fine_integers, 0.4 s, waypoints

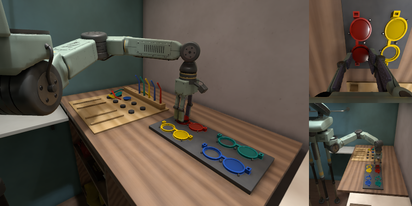R 708 -53 849, 0 0 -100, -100 4 0, 45. Base. Camera 207 -403 1135, 64 67 -37, 73 -68 3
70835,-5312,84869,-21717,22665,48,4452,0,0,0

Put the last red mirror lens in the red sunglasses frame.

70858,-5288,84062,-21713,22668,53,5952,-1,-2,0
